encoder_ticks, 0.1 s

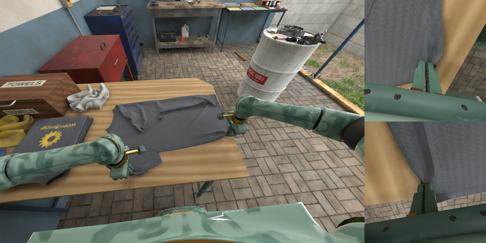R joints 69 52 -87 96 96 -86 -23, 465 -287 815, 1 2 -100, 100 7 1, 2. L joints 57 53 -86 127 85 -100 21, 319 205 815, -1 1 -100, -100 -7 1, 4. Torso joints 332. Base. Head -5 52. Camera 142 -7 1361, 61 -5 -79, -9 -100 0
2836,2643,1063,3145,3138,1072,1792,2,2701,2649,1070,3493,3018,913,2282,4,332,0,0,2048,1990,2640

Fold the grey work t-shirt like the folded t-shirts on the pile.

2846,2643,1065,3147,3149,1060,1795,2,2747,2649,1086,3487,3084,885,2278,2,332,0,0,2048,1990,2640
